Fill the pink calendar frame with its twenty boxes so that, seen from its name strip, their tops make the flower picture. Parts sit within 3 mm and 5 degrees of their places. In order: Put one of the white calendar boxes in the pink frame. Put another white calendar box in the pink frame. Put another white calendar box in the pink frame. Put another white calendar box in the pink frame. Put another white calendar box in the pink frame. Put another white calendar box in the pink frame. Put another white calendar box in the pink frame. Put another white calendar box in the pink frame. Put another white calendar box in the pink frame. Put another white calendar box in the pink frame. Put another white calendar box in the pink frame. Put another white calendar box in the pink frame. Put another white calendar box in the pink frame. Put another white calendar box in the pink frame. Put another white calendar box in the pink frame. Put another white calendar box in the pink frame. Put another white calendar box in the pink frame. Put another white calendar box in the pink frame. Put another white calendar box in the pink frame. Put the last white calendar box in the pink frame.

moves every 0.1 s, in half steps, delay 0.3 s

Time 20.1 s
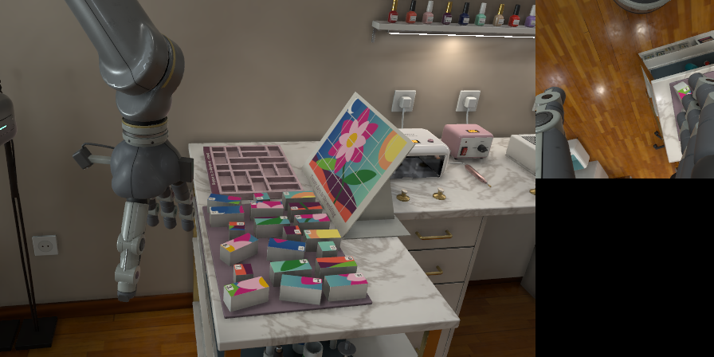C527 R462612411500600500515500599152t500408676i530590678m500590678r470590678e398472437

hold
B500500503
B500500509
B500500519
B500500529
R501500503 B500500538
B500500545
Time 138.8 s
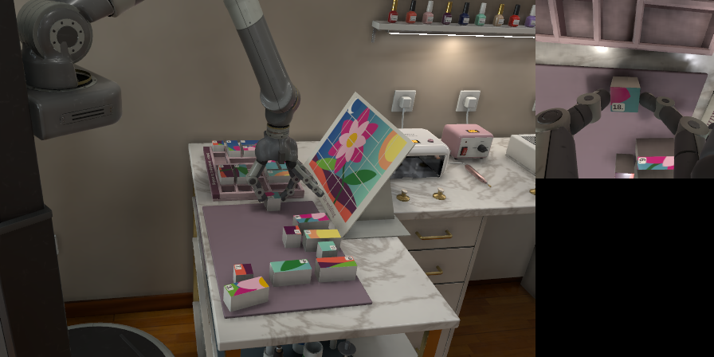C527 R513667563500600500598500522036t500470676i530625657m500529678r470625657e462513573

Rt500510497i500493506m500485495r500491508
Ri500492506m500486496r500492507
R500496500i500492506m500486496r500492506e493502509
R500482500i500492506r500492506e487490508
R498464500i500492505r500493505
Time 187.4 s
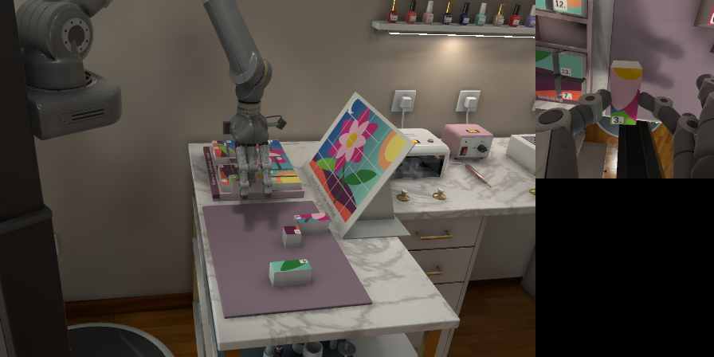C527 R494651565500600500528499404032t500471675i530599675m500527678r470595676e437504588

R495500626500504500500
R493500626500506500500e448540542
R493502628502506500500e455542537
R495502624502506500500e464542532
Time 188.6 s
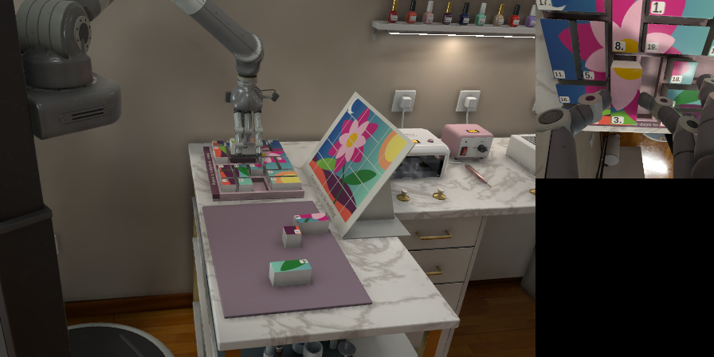C527 R491657630495600499518500402032t500471675i530599675m500527678r470595676e418528608

hold
R500498500
hold
hold
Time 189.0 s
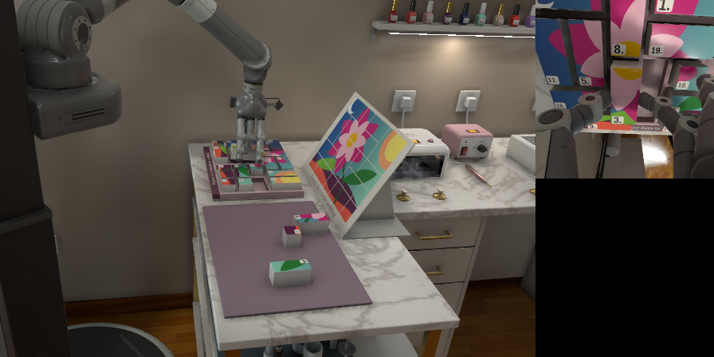C527 R492659629491600498518500402032t500471675i530599675m500527678r470595676e422531608

R498508502
R498516502500498498500
R500516502
R502508502
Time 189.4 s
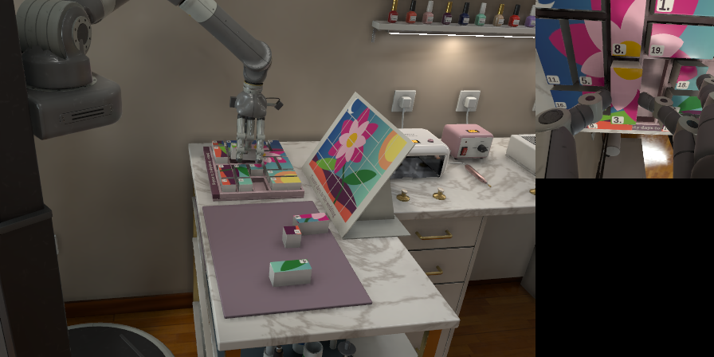C527 R492660630491600499518500402032t500471675i530599675m500527678r470595676e422531608

R500502498500500490500
R493502497502500484500t500507498m500489497
R492502499502500488500t500502499m500496499
Rt500499500m500501500
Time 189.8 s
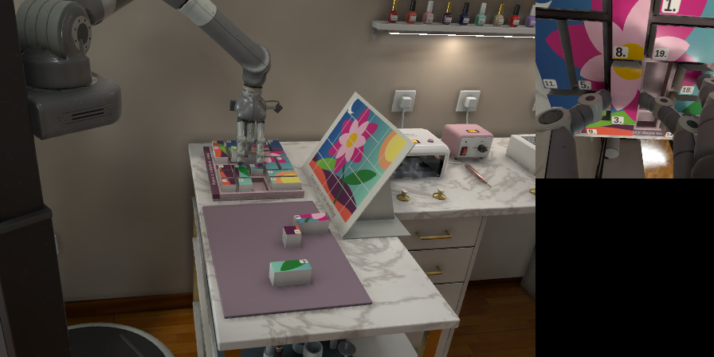C527 R492662630497600499519499402032t500471675i530599675m500527678r470595676e420532609

Rt500498500m500502500
Rt500497500m500503500
Rt500497500
R500500500
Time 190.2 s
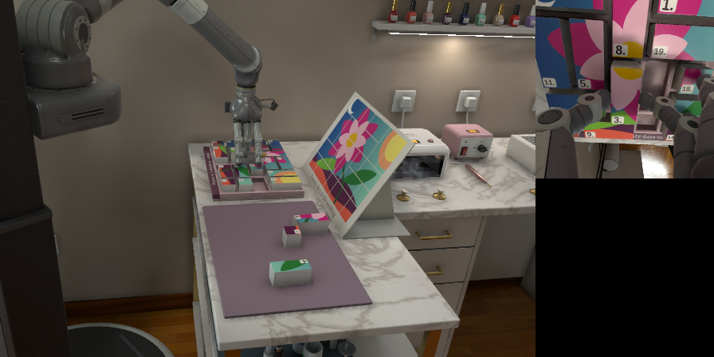C527 R491662630500600500519500402036t500470675i530599675m500529678r470595676e417531609

R500500500
Rt500497501
hold
hold
R500490500t500498500
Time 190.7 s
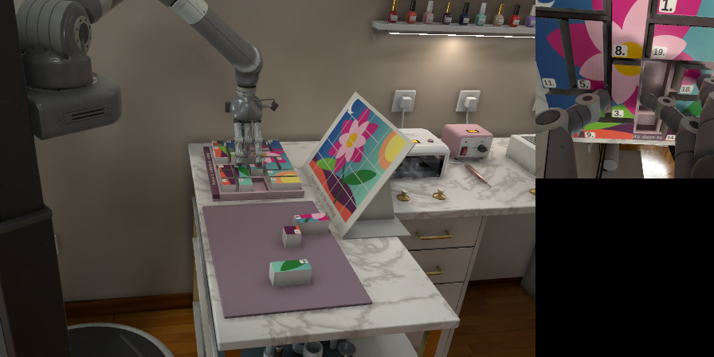C527 R491662630500600499519499402040t500467675i530599675m500531678r470595676e417531609

R500478498502500500500
R502464488i500511494r500512494
R506458473t500501500i500518488m500501500r500520489
R512468448t500501500i500517488r500520488
R517484423i500509493r500516489
